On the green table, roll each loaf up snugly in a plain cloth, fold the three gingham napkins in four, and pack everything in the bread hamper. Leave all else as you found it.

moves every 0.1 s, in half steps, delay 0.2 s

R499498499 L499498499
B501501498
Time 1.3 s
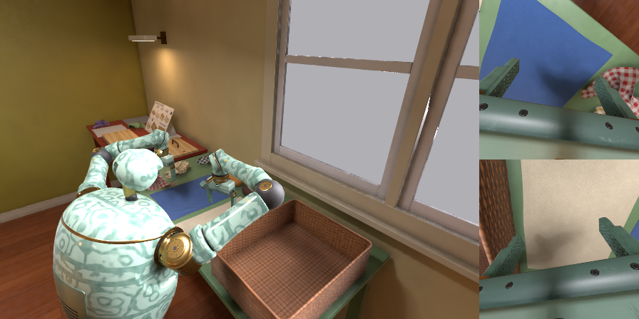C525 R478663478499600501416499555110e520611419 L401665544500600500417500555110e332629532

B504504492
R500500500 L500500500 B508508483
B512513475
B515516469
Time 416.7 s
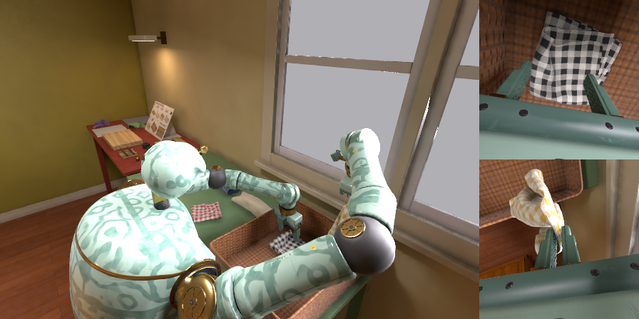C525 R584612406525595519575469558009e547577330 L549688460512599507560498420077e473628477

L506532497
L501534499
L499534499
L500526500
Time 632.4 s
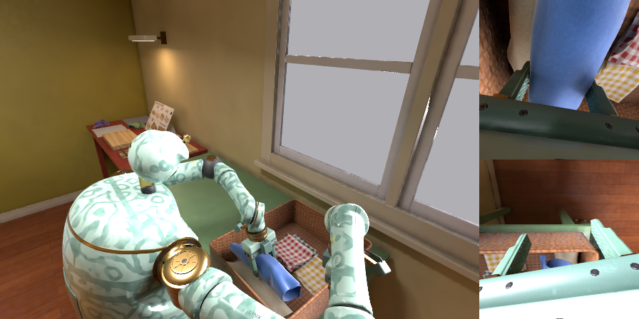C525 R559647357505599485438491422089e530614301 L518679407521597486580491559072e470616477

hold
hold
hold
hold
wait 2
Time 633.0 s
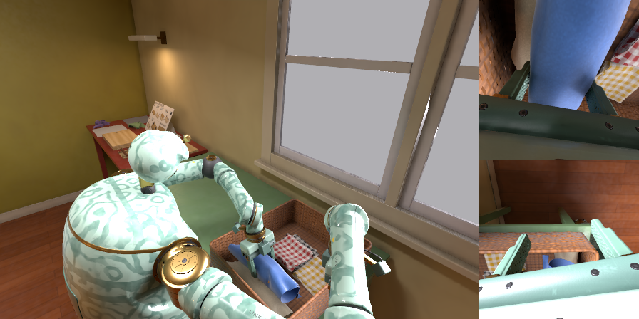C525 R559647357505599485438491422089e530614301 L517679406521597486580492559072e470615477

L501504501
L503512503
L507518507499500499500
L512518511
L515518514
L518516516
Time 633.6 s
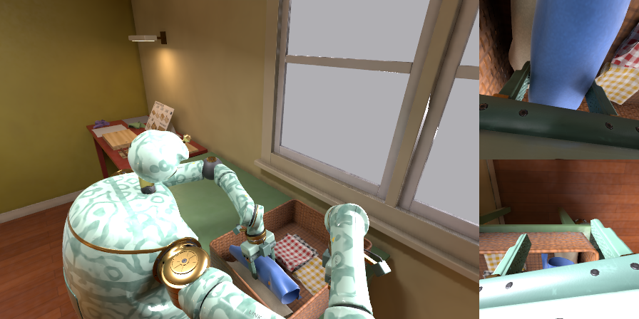C525 R559647357505599485438491422089e530614301 L518681407521597486580492559072e470618477

L519516515
L518516513501500499500
L515518514
L513520512500502500500
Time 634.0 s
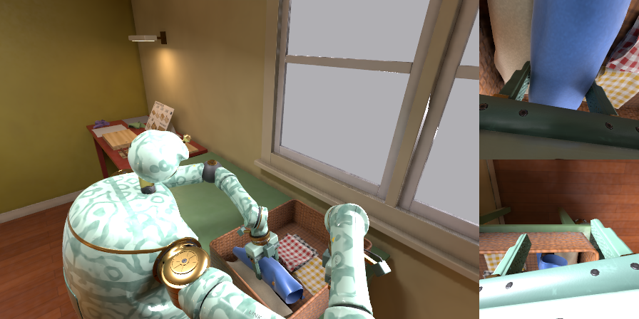C525 R559647357505599485438491422089e530614301 L522686410521597485580492559072e469621478

L513520512
L516524512501502499500
L516518512501500499500
L516516512500498500500
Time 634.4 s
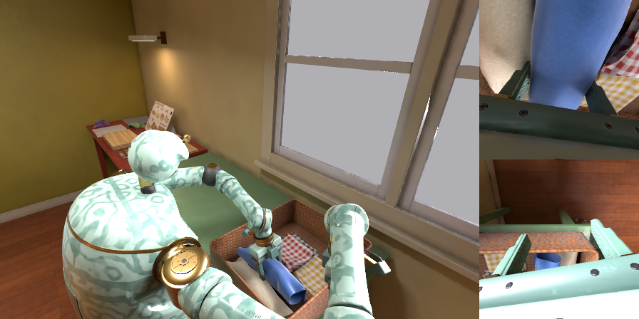C525 R559647357505599485438491422089e530614301 L525690413521597485581492559072e469625477

L518514513500496500500
L519514515500496500500
L519516515500494500500
L516516515
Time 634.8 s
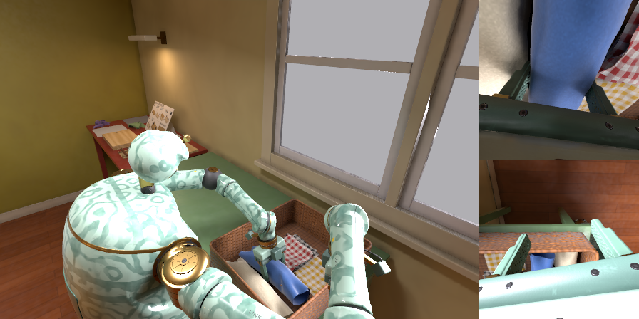C525 R559647357505599485438491422089e530614301 L529695416521597486580491559072e469629476

L512512511501496499500
L507506507
L503504503
hold
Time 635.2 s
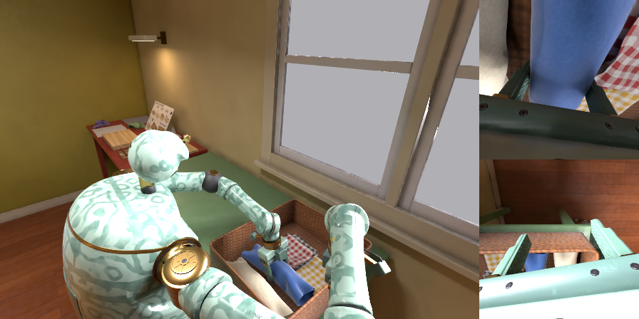C525 R559647357505599485438491422089e530614301 L533698419522597487578491562072e469631475

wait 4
L500500500
hold
L499500499499500499500
hold
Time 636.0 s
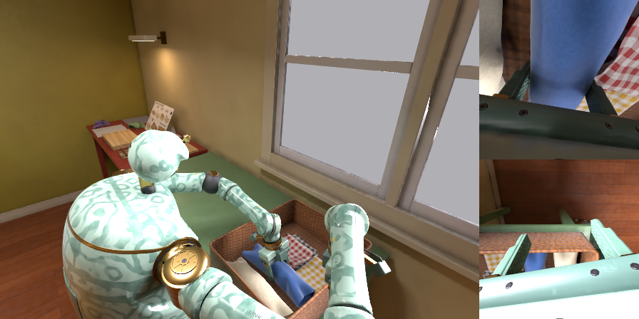C525 R559647357505599485438491422089e530614301 L534699419522597487578491562072e469632475

hold
hold
L497498500500500500510
L496498499500500500515
hold
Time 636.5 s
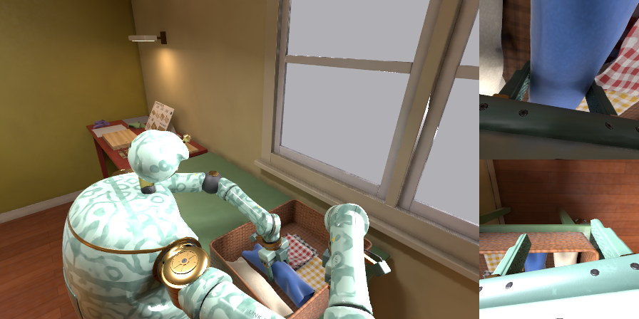C525 R559647357505599485438491422089e530614301 L534699419522597486578491562072e469632475

hold
hold
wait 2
L496482502
L492464503
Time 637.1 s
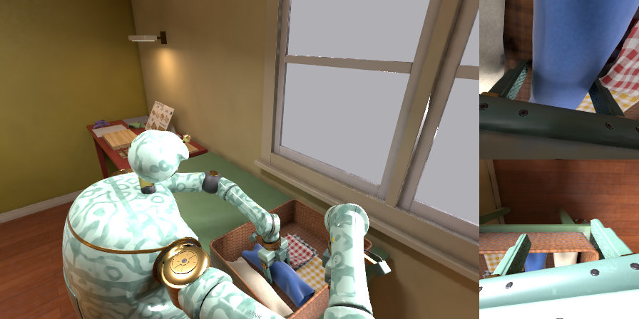C525 R559647357505599485438491422089e530614301 L533699419522597486578491562087e469632475

L489450506500498503500
L486444506e499456516
L485440508
L486438509500500500503
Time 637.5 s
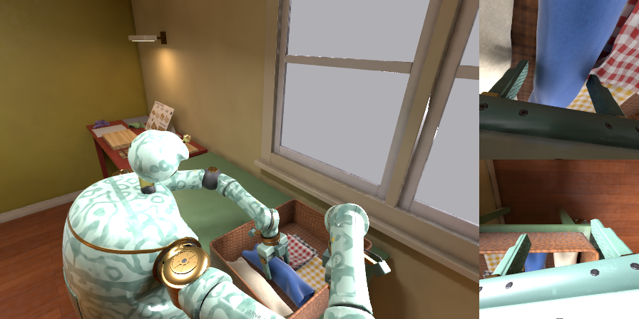C525 R559647357505599485438491422089e530614301 L532693419522597487577491563087e469628477

L485438511
L484440512501502501500
L482442514
L481442515501502501505
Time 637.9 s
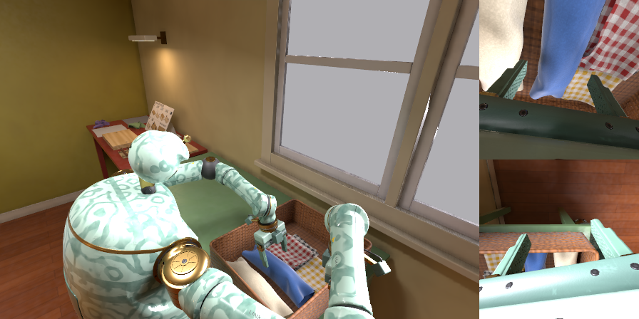C525 R559647357505599485438491422089e530614301 L529680422522597487577491563090e468618482

L478444518501502501500
L477444519501502501500
L474446522501504501500
L473450527501504501505
